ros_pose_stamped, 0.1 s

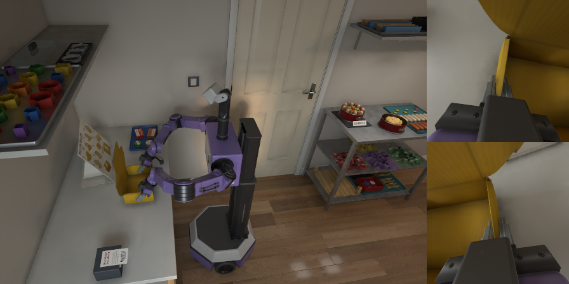R 558 -81 816, 56 4 -83, 7 -100 0, 13. L 541 158 816, 56 4 -83, 8 -100 0, 13. Base. Camera 286 1229 2019, -12 -79 -60, -99 12 4
right_pose: {position: {x: 0.5579, y: -0.0810, z: 0.8163}, orientation: {x: -0.955, y: -0.036, z: -0.295, w: 0.009}}
right_gripper: {position: 0.0126}
left_pose: {position: {x: 0.5408, y: 0.1585, z: 0.8162}, orientation: {x: -0.956, y: -0.036, z: -0.292, w: 0.011}}
left_gripper: {position: 0.0126}
base: {forward: 0.0000, left: 0.0000, turn_left: 0.000}

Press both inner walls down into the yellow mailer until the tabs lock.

right_pose: {position: {x: 0.5626, y: -0.0827, z: 0.8122}, orientation: {x: -0.955, y: -0.047, z: -0.294, w: -0.011}}
right_gripper: {position: 0.0116}
left_pose: {position: {x: 0.5444, y: 0.1628, z: 0.8140}, orientation: {x: -0.955, y: -0.034, z: -0.293, w: 0.033}}
left_gripper: {position: 0.0116}
base: {forward: 0.0002, left: 0.0000, turn_left: 0.000}
